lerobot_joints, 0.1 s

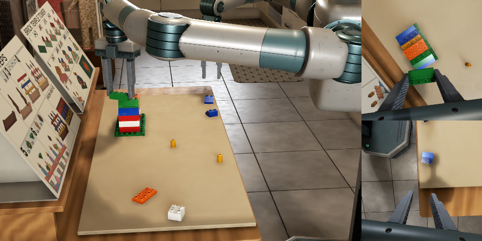R joints 96 70 -99 128 90 -86 -34, 457 -368 82, 0 0 -100, 100 3 0, 43. L joints 98 12 -94 71 -82 91 -44, 699 26 152, 0 1 -100, -97 23 1, 62. Torso joints 635. Base. Camera 289 1445 711, 14 -90 -41, -99 -15 -2
{"right_j1.pos": 96.4, "right_j2.pos": 70.4, "right_j3.pos": -99.0, "right_j4.pos": 128.1, "right_j5.pos": 89.6, "right_j6.pos": -86.2, "right_j7.pos": -34.0, "right_grip.pos": 34, "left_j1.pos": 97.7, "left_j2.pos": 12.0, "left_j3.pos": -93.5, "left_j4.pos": 70.8, "left_j5.pos": -82.3, "left_j6.pos": 90.9, "left_j7.pos": -44.5, "left_grip.pos": 49, "t1.pos": 635.1, "forward.pos": 0.0, "left.pos": 0.0, "turn_left.pos": 0.0}

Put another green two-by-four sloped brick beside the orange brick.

{"right_j1.pos": 96.4, "right_j2.pos": 70.4, "right_j3.pos": -99.0, "right_j4.pos": 128.1, "right_j5.pos": 89.6, "right_j6.pos": -86.1, "right_j7.pos": -34.0, "right_grip.pos": 34, "left_j1.pos": 98.1, "left_j2.pos": 3.0, "left_j3.pos": -94.4, "left_j4.pos": 63.3, "left_j5.pos": -81.3, "left_j6.pos": 90.1, "left_j7.pos": -25.6, "left_grip.pos": 37, "t1.pos": 635.2, "forward.pos": 0.0, "left.pos": -0.1, "turn_left.pos": 0.0}
